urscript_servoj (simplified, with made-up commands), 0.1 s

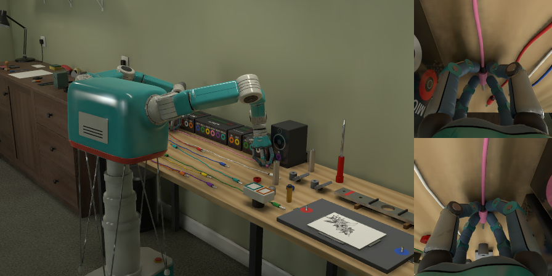R joints 98 74 -122 97 95 -62 97, 453 -460 764, -6 -24 -97, 52 -83 17, 15, tips 0 -13 123, 14 0 123, 0 16 124, -16 0 124. L joints 88 37 -93 67 89 -81 89, 570 232 765, 0 25 -97, -76 -63 -16, 19, tips 0 16 123, 16 0 123, 0 -16 123, -16 0 123. Torso joints 338. Base. Camera -1397 -1715 1611, 72 62 -31, 65 -76 0
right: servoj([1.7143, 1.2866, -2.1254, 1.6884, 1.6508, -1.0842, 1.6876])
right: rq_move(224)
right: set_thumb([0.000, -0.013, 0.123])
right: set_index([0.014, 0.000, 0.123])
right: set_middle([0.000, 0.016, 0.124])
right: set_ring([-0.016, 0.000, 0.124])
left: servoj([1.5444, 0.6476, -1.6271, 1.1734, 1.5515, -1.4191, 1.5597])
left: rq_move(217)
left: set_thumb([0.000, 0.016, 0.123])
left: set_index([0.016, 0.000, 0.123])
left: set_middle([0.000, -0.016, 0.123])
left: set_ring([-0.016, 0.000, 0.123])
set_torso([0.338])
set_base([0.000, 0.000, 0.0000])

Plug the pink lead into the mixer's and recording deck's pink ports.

right: servoj([1.7039, 1.2804, -2.1284, 1.6812, 1.6459, -1.0766, 1.6882])
right: rq_move(254)
right: set_thumb([0.000, -0.013, 0.124])
right: set_index([0.011, 0.000, 0.122])
right: set_middle([0.000, 0.012, 0.122])
right: set_ring([-0.012, 0.000, 0.122])
left: servoj([1.5385, 0.6388, -1.6287, 1.1585, 1.5484, -1.4155, 1.5538])
left: rq_move(234)
left: set_thumb([0.000, 0.011, 0.123])
left: set_index([0.011, 0.000, 0.123])
left: set_middle([0.000, -0.014, 0.123])
left: set_ring([-0.013, 0.000, 0.123])
set_base([0.000, 0.000, 0.0003])
